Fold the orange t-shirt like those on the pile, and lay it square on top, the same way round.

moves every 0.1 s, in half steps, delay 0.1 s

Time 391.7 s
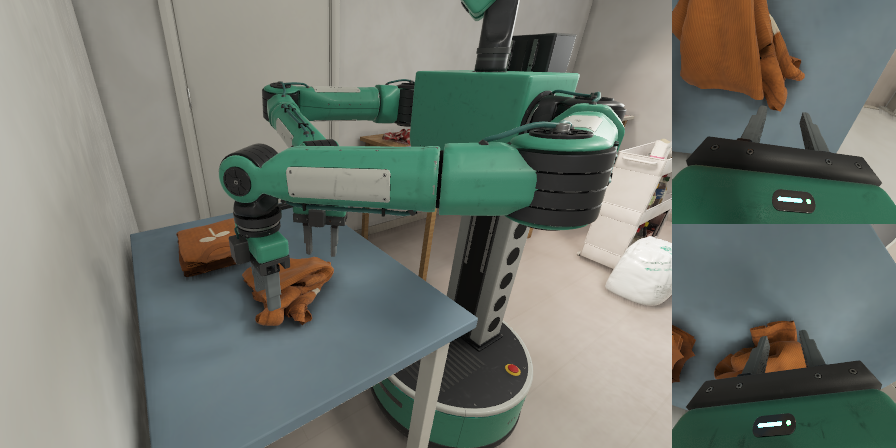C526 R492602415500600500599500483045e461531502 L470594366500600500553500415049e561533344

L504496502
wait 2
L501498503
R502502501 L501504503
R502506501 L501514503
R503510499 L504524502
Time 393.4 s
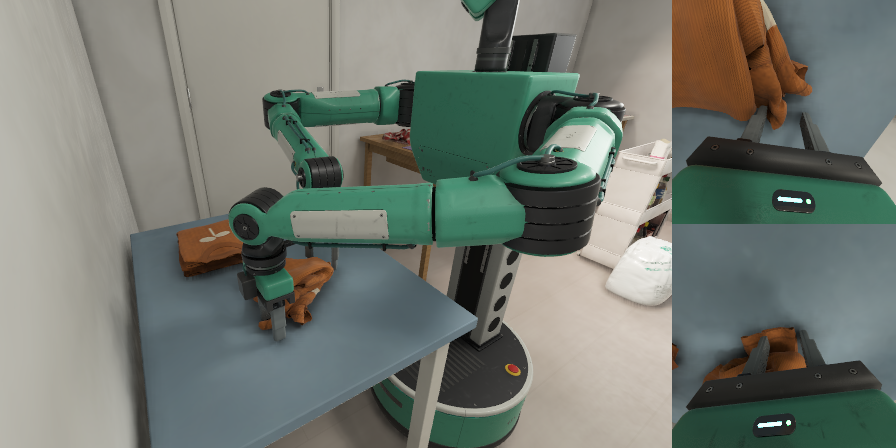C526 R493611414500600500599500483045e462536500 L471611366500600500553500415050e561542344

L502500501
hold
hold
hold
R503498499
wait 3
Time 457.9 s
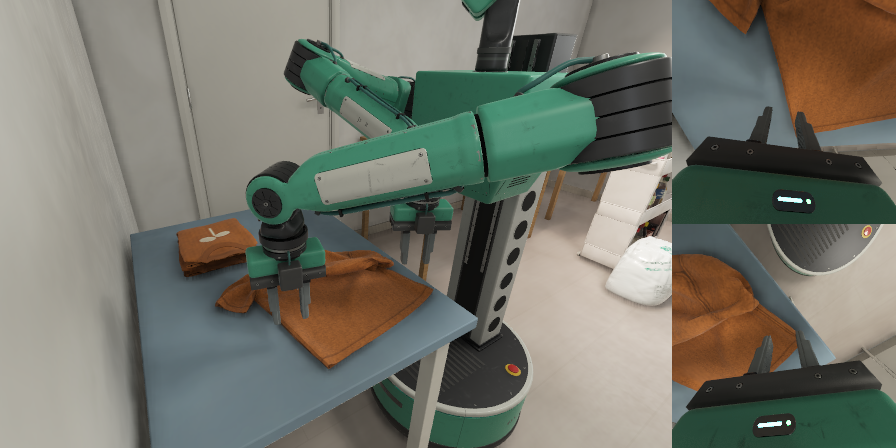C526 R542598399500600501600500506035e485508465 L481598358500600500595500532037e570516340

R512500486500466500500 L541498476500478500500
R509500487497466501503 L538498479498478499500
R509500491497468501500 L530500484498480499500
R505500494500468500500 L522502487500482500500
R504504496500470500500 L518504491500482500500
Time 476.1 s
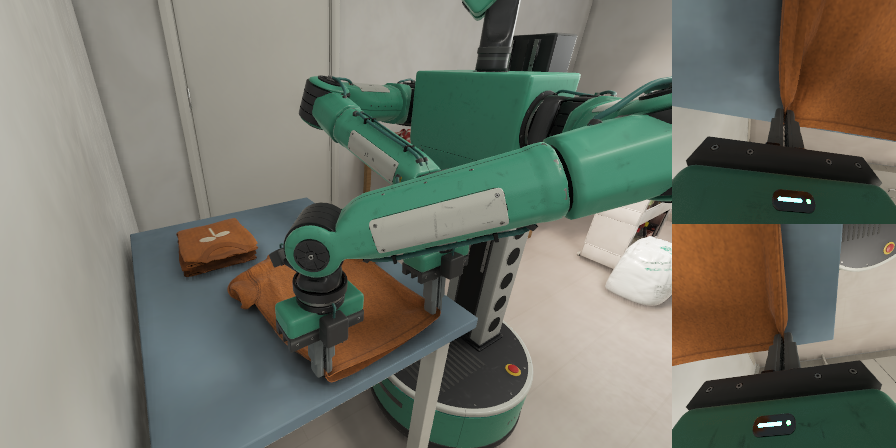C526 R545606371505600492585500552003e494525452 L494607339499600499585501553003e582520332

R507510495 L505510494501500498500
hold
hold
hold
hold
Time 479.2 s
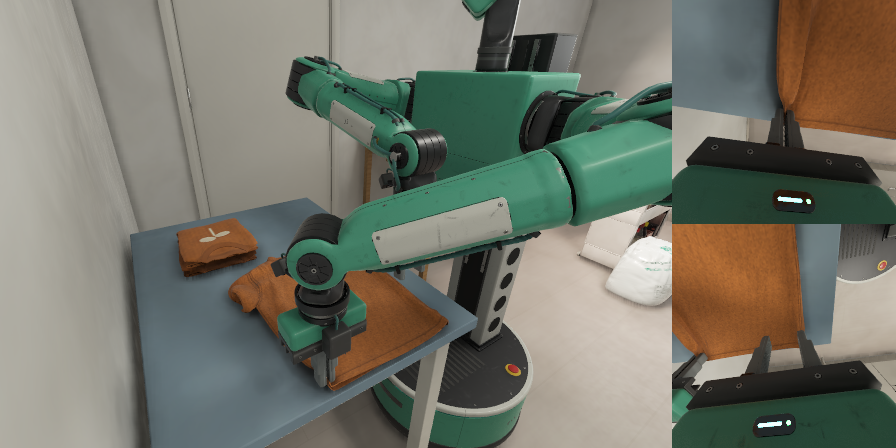C526 R532591380503600493584501554039e484515463 L494609337500600499585500553003e582521332

R396484533502494505500
R395486530501496503504
R397488527501496503500
R401490524503496504500e476502539
R409492521503494504500e482500531
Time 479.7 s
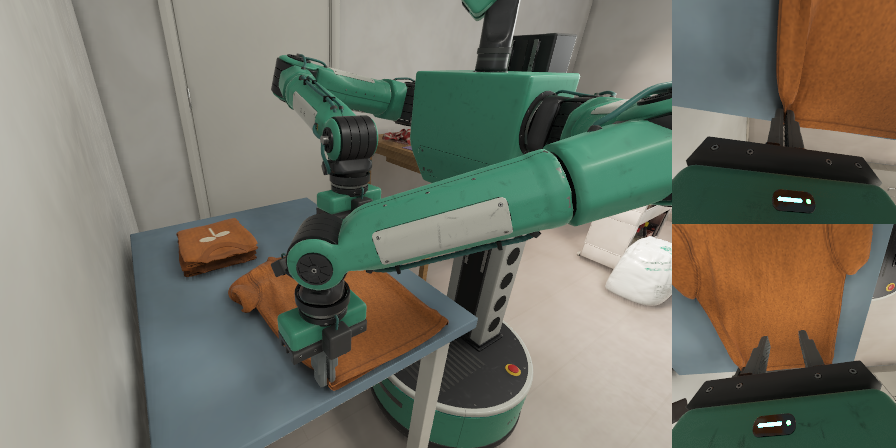C526 R504587388501600494581503558043e474515478 L494609337500600499585500553003e582521332

R417494514501494503503
R424500509501496503500
R428504506502496501500
R429508502502496501500
R428512500502496501500
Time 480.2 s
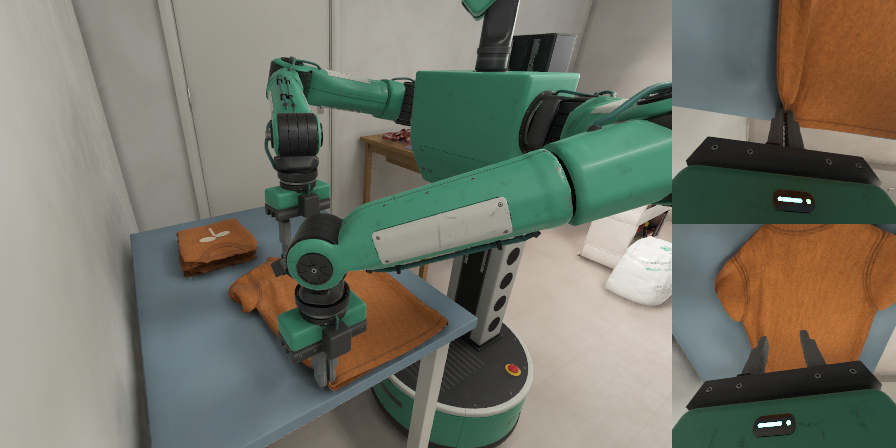C526 R481587390499600496578503562046e470516485 L494609337500600499585500553003e582521332

R429518498502494501500e501522489
R429520498502494501503e504522484
R434522498502494501500e505526482 L501498503
R437522497503496499500
R441520497502496501500
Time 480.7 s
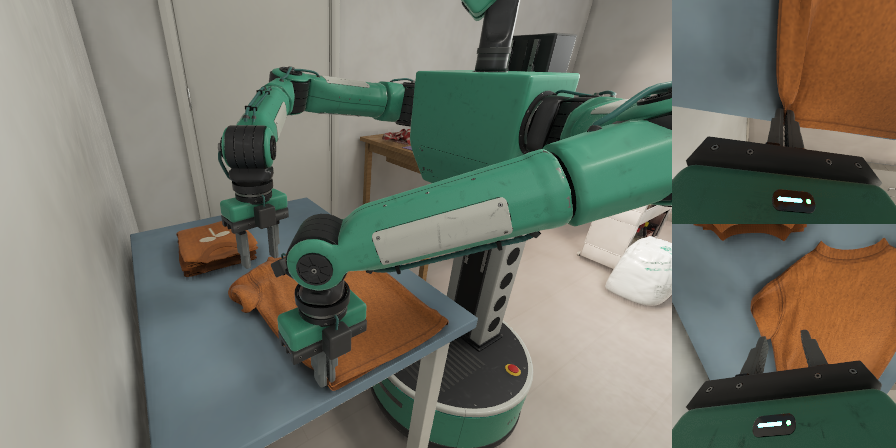C526 R462592389500600498575501566049e470522483 L494609337500600499585500553003e582521332

R445520497502496501500
R452516498502496501500
R462512499
R478506500
hold
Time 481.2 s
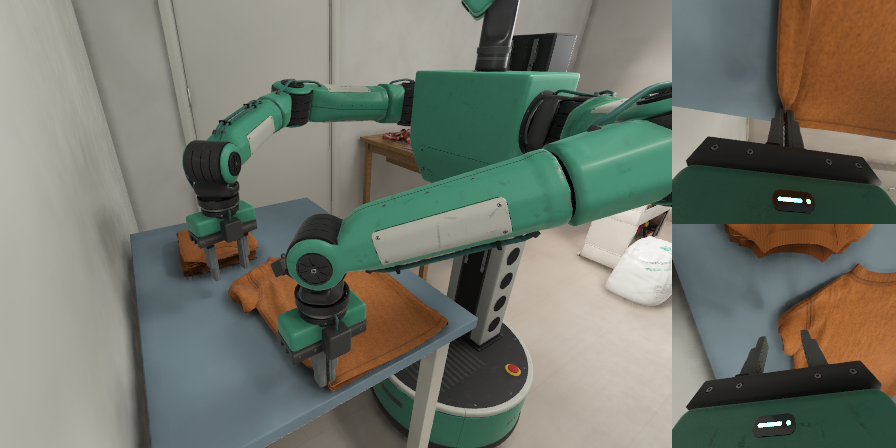C526 R448597388500600500573499569049e472529478 L494609337500600499585500553003e582521332

hold
hold
R503508504
R502518505500502500497
R502526505500504500500
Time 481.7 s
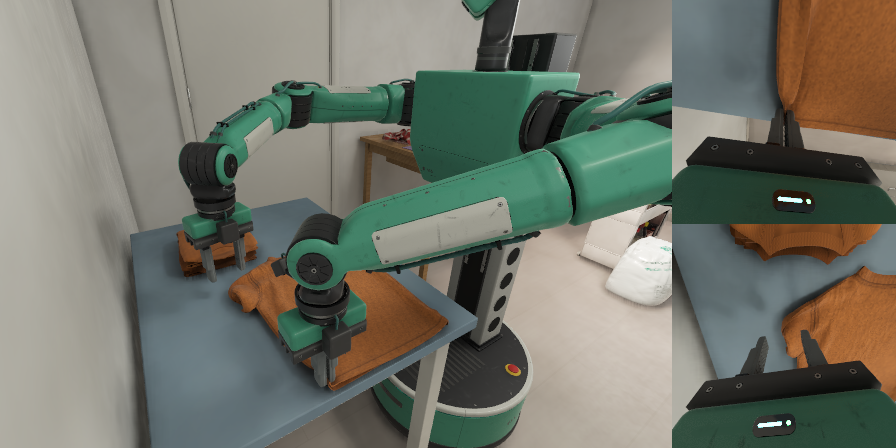C526 R448598388500600500573500569049e472529478 L494609338500600499585500553003e582521332

R502530505500506500500e504518491
R504532504500506500500e505516494
R504530504
R504526506500504500500
R502524505500504500497
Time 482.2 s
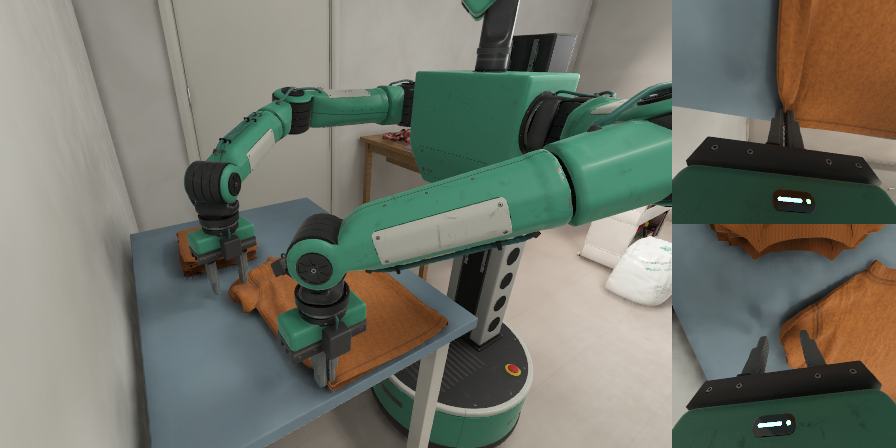C526 R448607388500600500575500566046e472533477 L494608337500600499585500553003e582521332

R501512503498502499497
hold
hold
hold
hold
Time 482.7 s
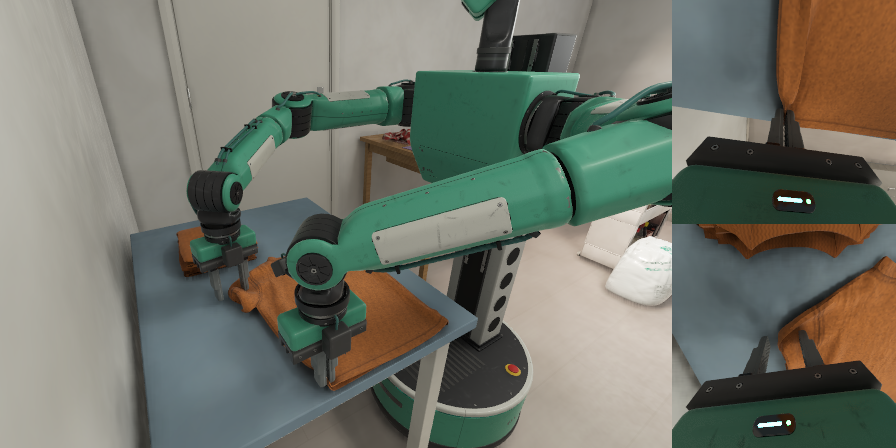C526 R448610388501600500577500564043e472535477 L494609337500600499585500553003e582521332

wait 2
R501500503
R501502503499500502495
R504504504
R505504507500500500493
R505504507
R505504507500500500494
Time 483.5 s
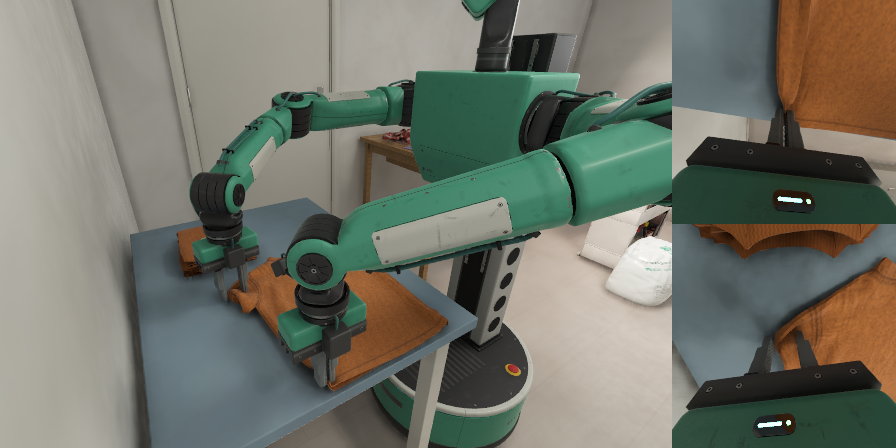C526 R449611389500600500577500564033e471535478 L494609338500600499585500553003e582521332

R505504507
R505504507500500500492
R507504508
R505504507500500500496
R505504507
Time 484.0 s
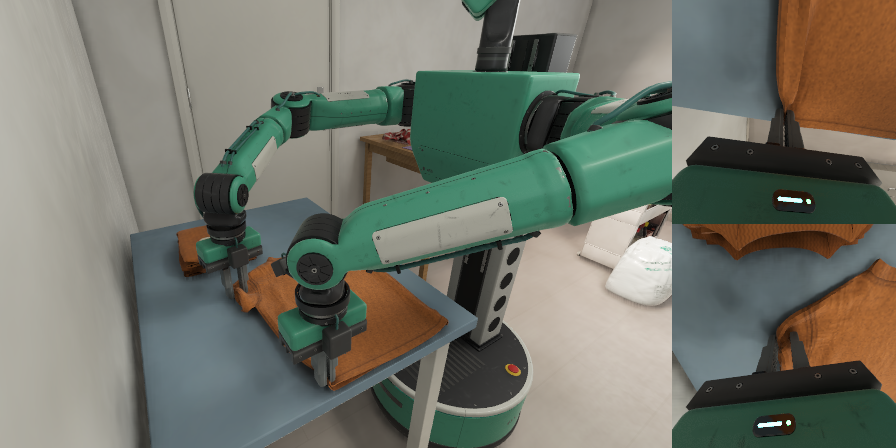C526 R450612390500600500577500564016e471535479 L494609338500600499585500553003e582521332

R505504507500500500494
R507504508
R505504507500500500495
R507504508
R507504508
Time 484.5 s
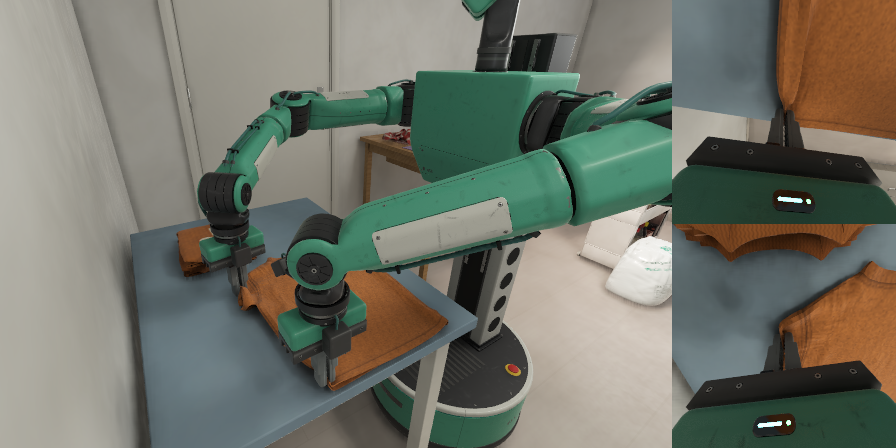C526 R451612391500600500577500564005e470535481 L494609338500600499585500553003e582521332

hold
hold
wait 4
R504494504499502502500 L503494504
R506484505 L503490504499500502500
R507472508496504503500 L504486504498500504500
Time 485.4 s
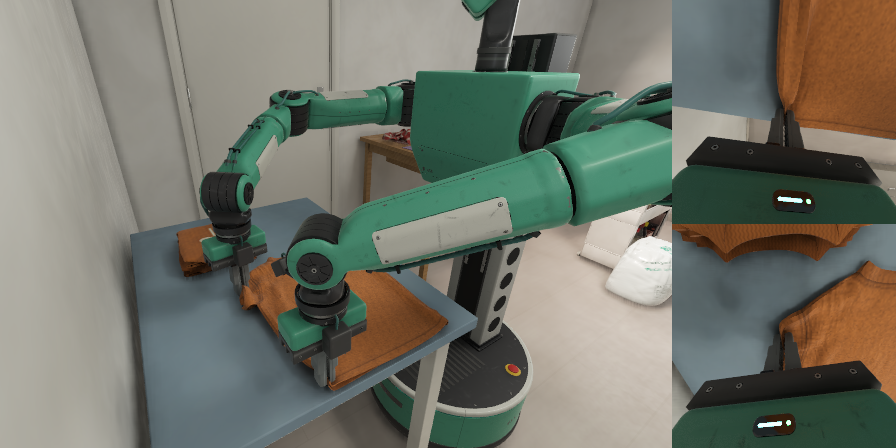C526 R452612392500600500577500564005e469534482 L495608338500600499585500553003e582521332

R509464509496504504500 L506484505497500505500
R512464508497504505500 L508482506497500505500
R512466508497504505500 L510482507497500505500
R516468513495506506500 L512484508497500505500
R523470516495506506500e494468521 L517484511496500507500
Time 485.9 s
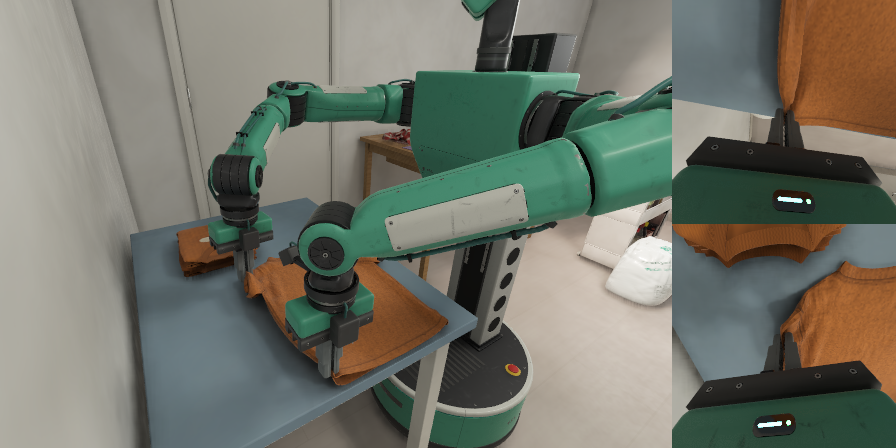C526 R454604393496600498579505561005e467529486 L496605338496600497585505553003e586518330

R529470522495506506500e493468523 L521480515494500508500
R537470523494506508500 L525480517494500508500
R537476525493506510500 L525486517495500511500
R537484525493506510500 L522490518495500511500
R535494524494508508500 L521496515493500510500
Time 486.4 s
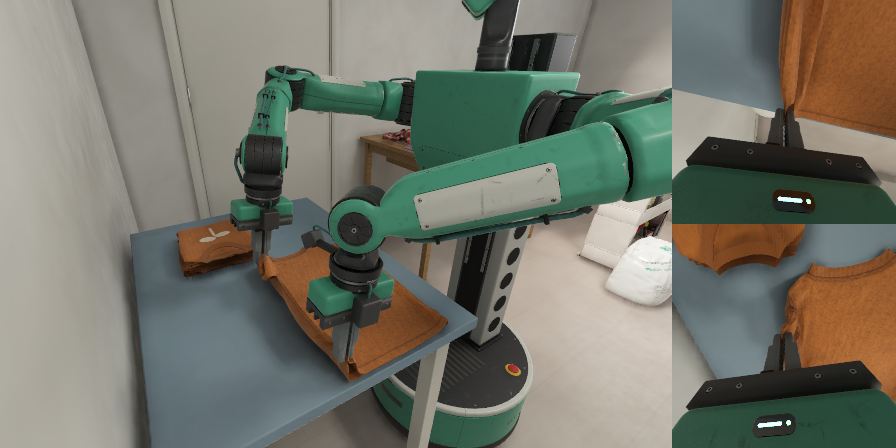C526 R462597398487599492581515556005e465520494 L502601342488599493584514552003e595515328

R534504522494508508500 L520500514494500508500
R532514521494508508500e498492513 L521506513494500508500
R532520521492508507500e499494506 L518510513493500510500
R529522519492508507500e498504504 L517512511495500511500
R525522517494506508500e498504504 L514512512496500509500
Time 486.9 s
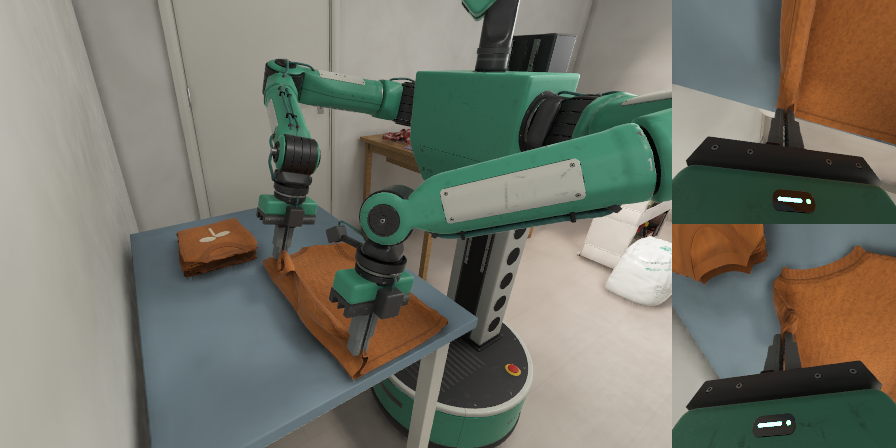C526 R471599404479597487584525549005e464517498 L507602345479597487582525551003e601514326

R521528515494506508500 L513516509495500506500e513524493
R517530511495506506500 L510518507495500506500e511530492
R513532509496504504500 L510520507496500507500
R512530508496504504500 L507516508497500505500
R508516506 L504508506498502504500
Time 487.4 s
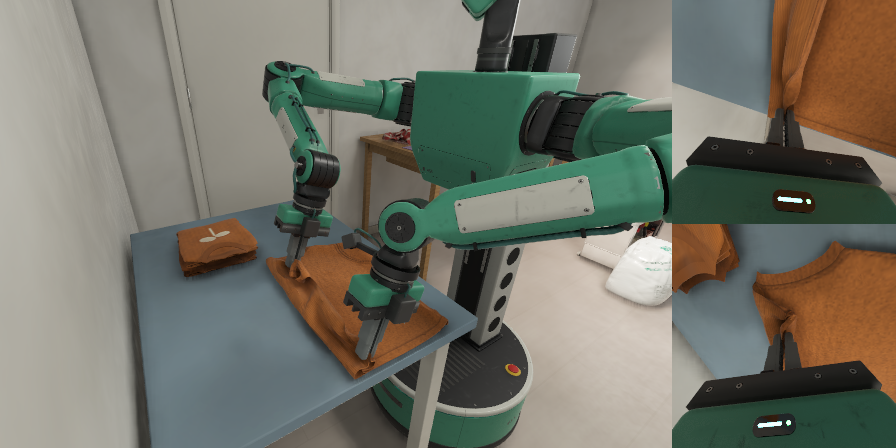C526 R476607407472595483584532543005e464519498 L510607347472595483580532550003e606519325

hold
R501498503
hold
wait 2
R496492500
R490484497499498502500 L500494500497498501500
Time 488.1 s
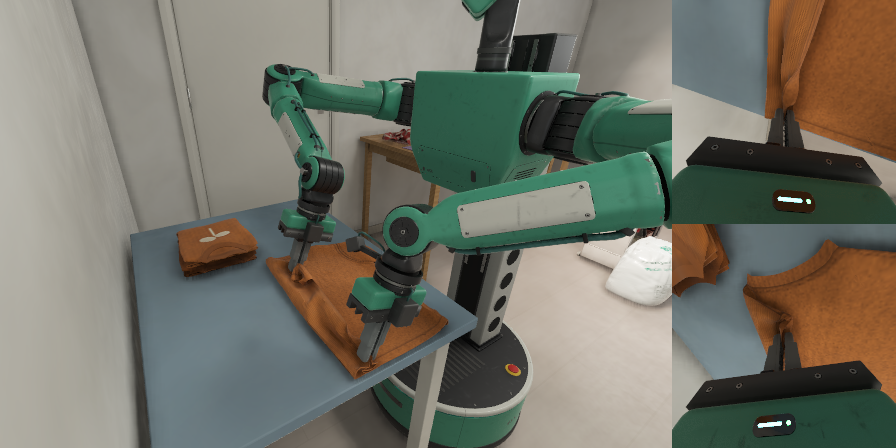C526 R477609407471594482585534541005e464520498 L510608347471594483580534549003e606520324

R487476494 L500492500496498503500
R487474494 L499492502
R486478493500498500500 L497494501498500504500
R485486495 L497496501498500504500
R485498495498498504500 L500498500497500505500
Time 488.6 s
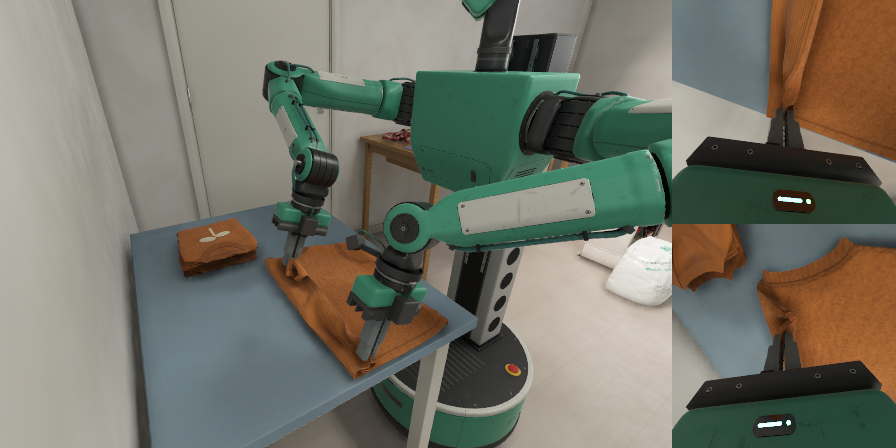C526 R474604405471594482584534543005e464518499 L510607347469593481579536549003e606520324

R486506493496498507500 L500500500495500506500
R487512494496498509500 L499502502495500506500
R489512495496498509500 L499502502497500505500
R495512497496498509500 L499502502497500505500
R499508502495500506500
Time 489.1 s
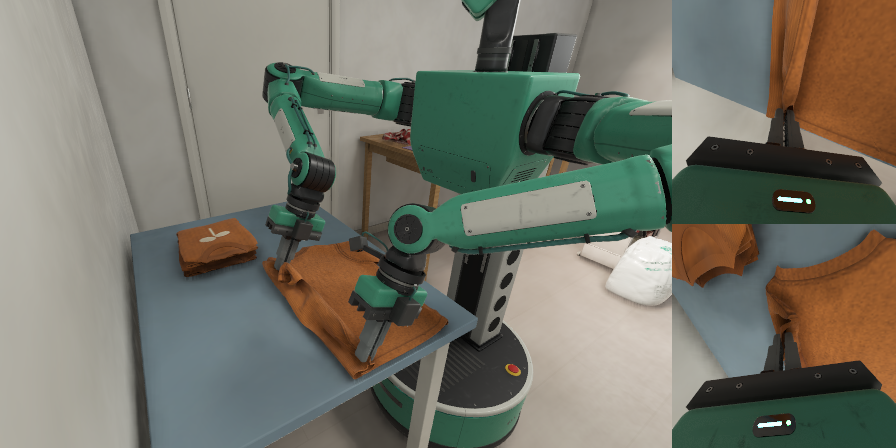C526 R470606403466592479581540543005e464519498 L509608346465591478577541548003e607521324

R503506504496500504500 L501500503
R502506505 L501500503499500502500
R503504504499500502500
hold
hold
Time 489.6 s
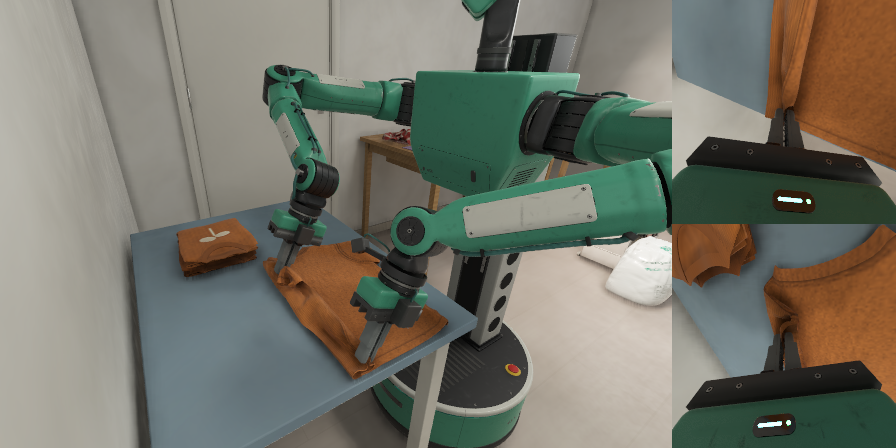C526 R470608403463590476579544542005e464521498 L509608346463590477576544548003e608522324

hold
R496496500500500500510
R490494497500500500522e503494495
R490492497
R495490497500500500504
R503484504502500496500
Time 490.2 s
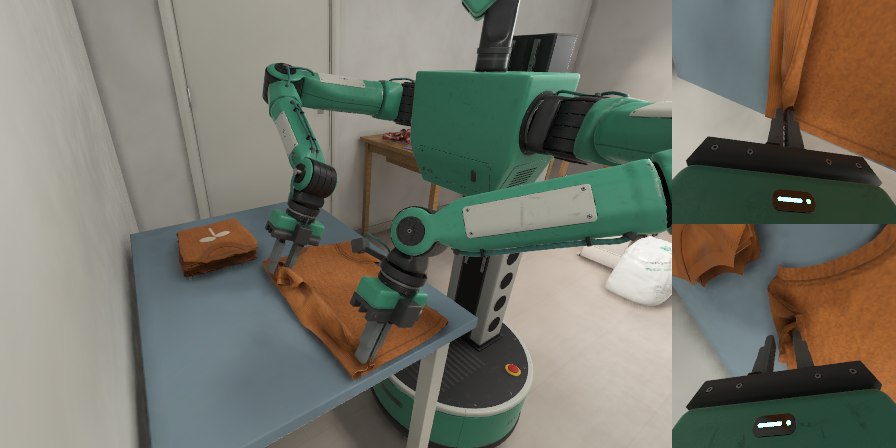C526 R469607403463590477579544543027e464519497 L509608346463590477576544548003e608522324

R511476510505498494504
R518472513507498490500
R521472513510498485500
R511472505513498482500
R498474499514498480505
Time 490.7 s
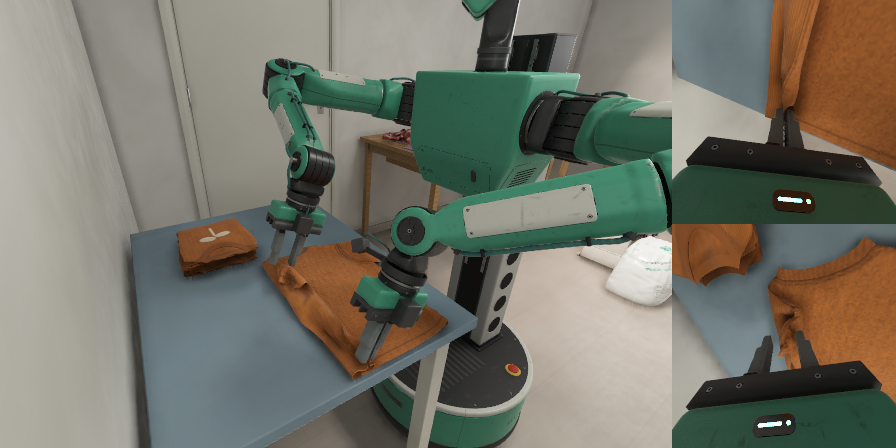C526 R472602404470594481582535546035e464517499 L509608346463590477576544548003e608522324

R491478491514496476500
R488480487515496474503
R488480487513496478500
R491484491512498481500
R496490496
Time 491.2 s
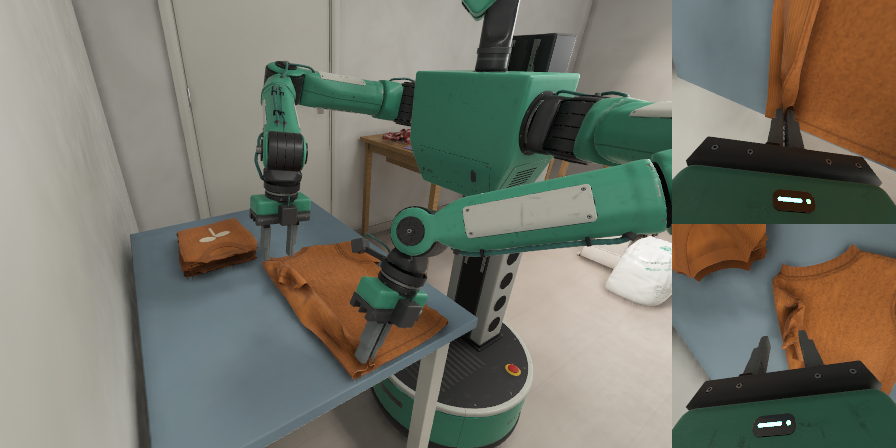C526 R470596401491599494585511552043e465518495 L509608346463590477576544548003e608522324

R498496499502500496500
hold
R501498503
R502500501
R501508498500496500500
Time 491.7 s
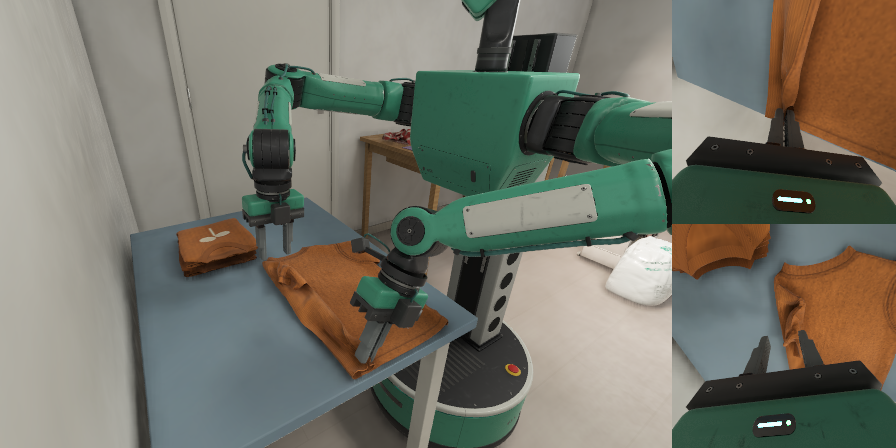C526 R469595401496600497585505552043e465520494 L509608346463590477576544548003e608522324

R503520495501490498497e505512482
R504530491502486496500
R506534487504486497500
R506536487504486497500
R504532488502486496500
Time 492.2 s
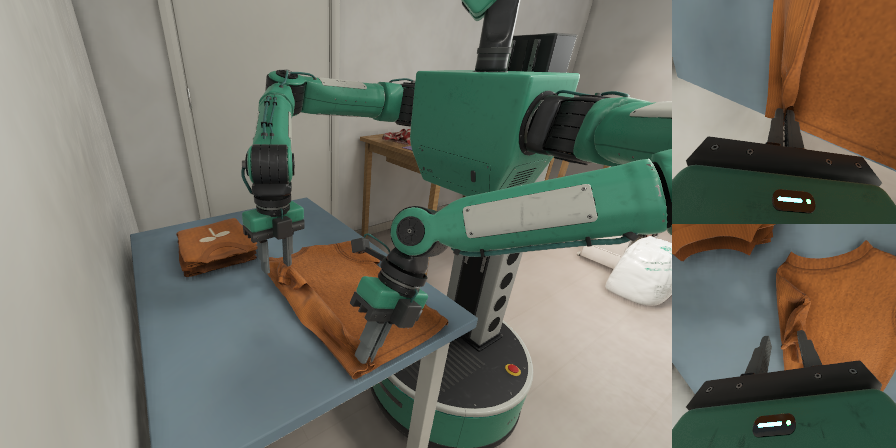C526 R470602398498600499579502561040e466523490 L509608346463590477576544548003e608522324

R504524491501488498500
R503516495500492500500
R503508499
hold
hold
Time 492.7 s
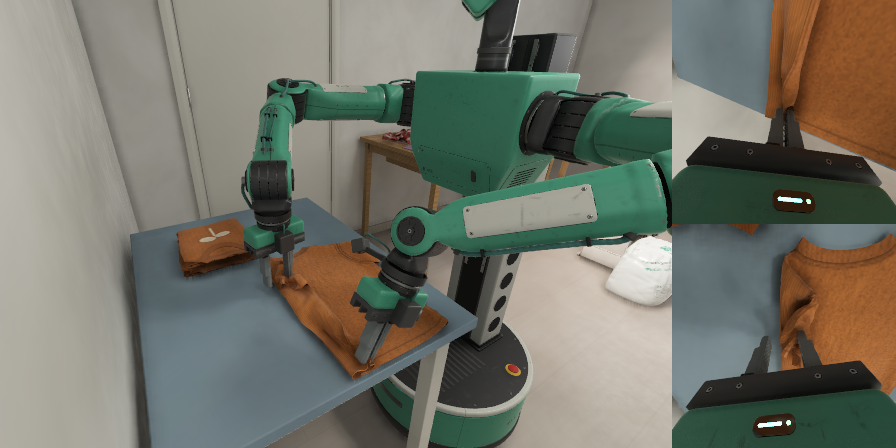C526 R471607395499600500575500567040e467528486 L509608346463590477576544548003e608522324

R501498503500500500489
hold
hold
hold
R501498503500500500491
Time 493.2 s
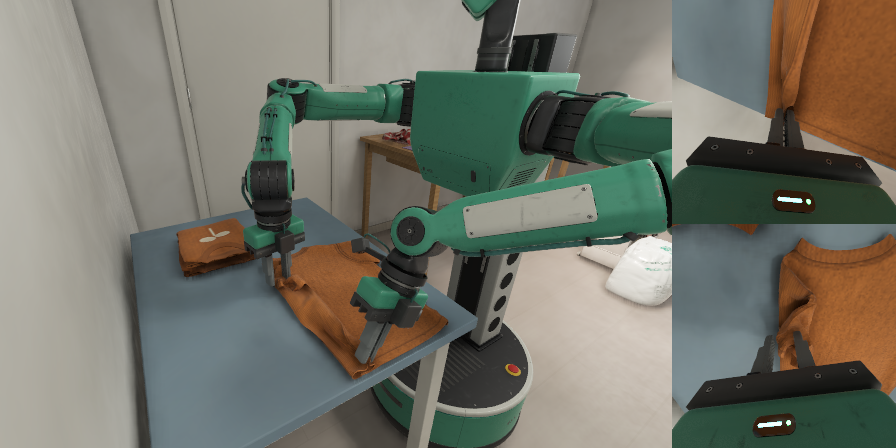C526 R471607396499600500575500567029e467528486 L509608346463590477576544548003e608522324

R503498504
R504500506500500500490
R504500506
hold
R503498504
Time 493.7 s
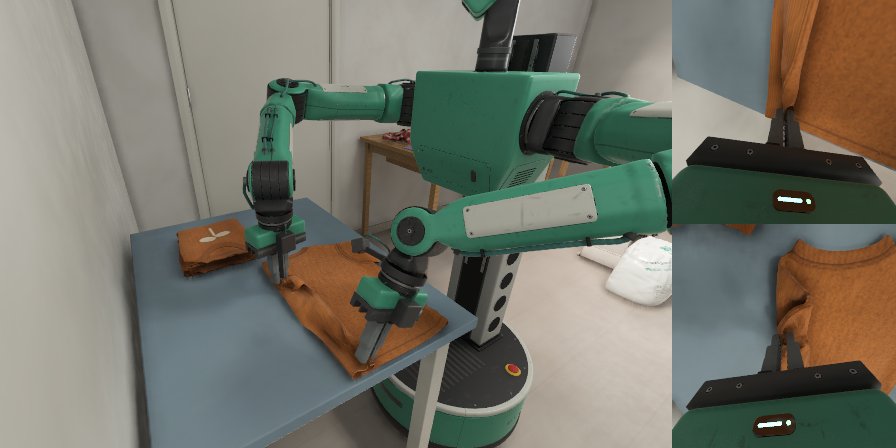C526 R471608396499600500575500567009e467528487 L509608346463590477576544548003e608522324

R503498504498500499495
hold
hold
R501498503
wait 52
R504490504499502502500
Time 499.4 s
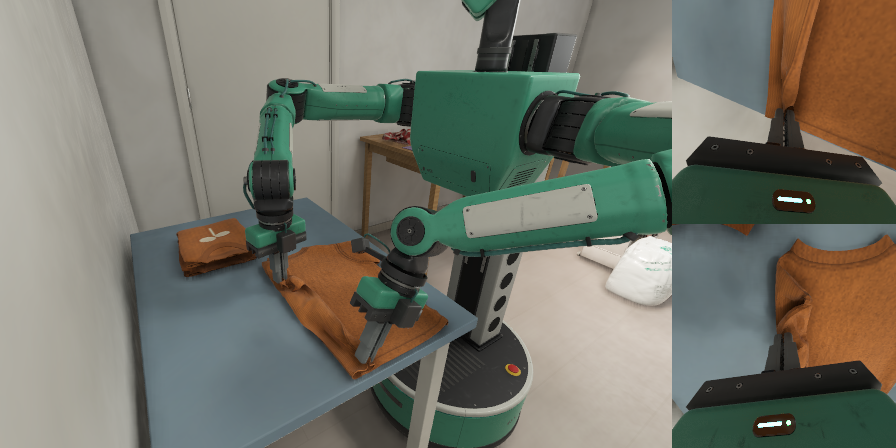C526 R471608396500600500575500567003e467528487 L509608346463590477576544548003e608522324

R510482507498506504500
R511474510496508507500
R512472511496508507500e499476506
R514474512495508506500e499472511
R516480513495510506500
